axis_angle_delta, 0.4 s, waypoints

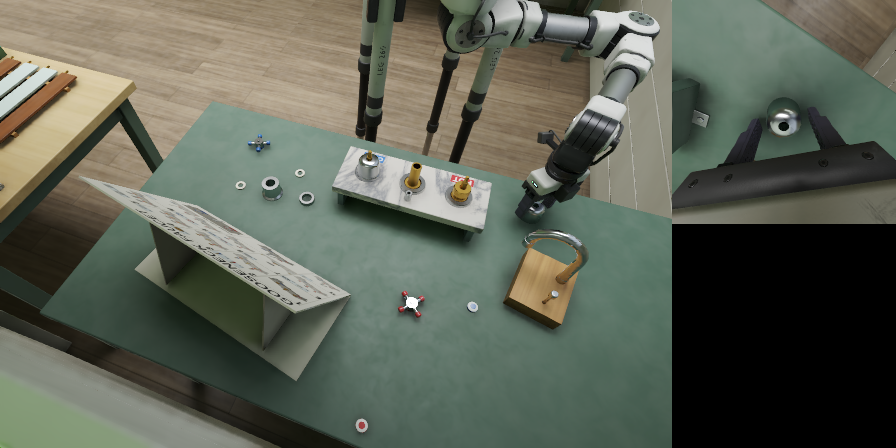R 582 144 31, 1 0 -100, -31 95 0, 65. Base. Camera 1040 -330 719, -54 3 -84, 6 100 0

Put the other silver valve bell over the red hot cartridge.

position: 0.0 0.0 -1.1; rotation: -0.13 0.19 -0.97 0.3; gripper: 2.5
base: 0.0 0.0 0.0
